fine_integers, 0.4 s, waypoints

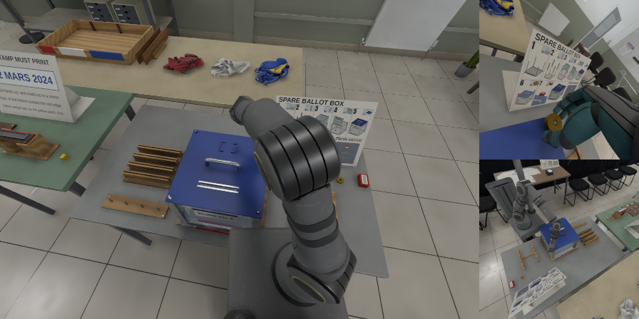R 476 58 261, 0 0 -100, 46 -89 0, 31, tips 12 18 104, 17 61 105, 3 61 105. Base. Head 0 56. Camera 10 159 819, 56 0 -83, 0 -100 0
47578,5837,26132,30488,7429,-24,3056,1205,1769,10420,1731,6071,10531,272,6100,10521,0,0,0,-9,9779

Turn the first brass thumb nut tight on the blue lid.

47393,5948,26018,24375,19887,-60,3068,1217,1810,10422,1732,6147,10529,274,6003,10460,60,-36,6,-16,9779
